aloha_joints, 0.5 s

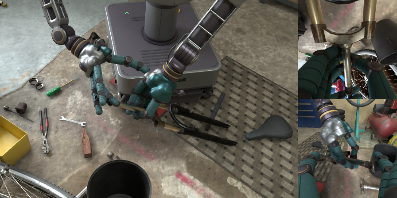R joints 102 106 41 84 -3 37 -60, 479 -254 416, 67 69 -27, 72 -69 2, 196, tips 0 -116 232, 37 165 206, 0 108 236, -37 164 206. L joints 2 105 7 76 139 7 33, 542 -221 299, 8 -51 -86, 99 -3 10, 0, tips 0 12 231, 37 -6 235, 0 -11 235, -37 -2 232. Torso joints 17. Camera 1372 -421 1402, -62 18 -76, 20 98 7
[0.040, 1.839, 0.115, 1.331, 2.424, 0.127, 0.574, 0.00, 0.000, 0.012, 0.231, 0.037, -0.006, 0.235, 0.000, -0.011, 0.235, -0.037, -0.002, 0.232, 1.780, 1.856, 0.717, 1.465, -0.049, 0.651, -1.047, 0.97, 0.000, -0.116, 0.232, 0.037, 0.165, 0.206, 0.000, 0.108, 0.236, -0.037, 0.164, 0.206, 0.017]

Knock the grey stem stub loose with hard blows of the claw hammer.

[0.027, 1.828, 0.102, 1.348, 2.432, 0.136, 0.575, 0.00, 0.000, -0.005, 0.223, 0.037, 0.005, 0.230, 0.000, 0.000, 0.230, -0.037, 0.002, 0.231, 1.776, 1.816, 0.711, 1.516, -0.070, 0.568, -1.058, 1.00, 0.000, -0.116, 0.232, 0.037, 0.164, 0.206, 0.000, 0.134, 0.225, -0.037, 0.155, 0.214, 0.017]
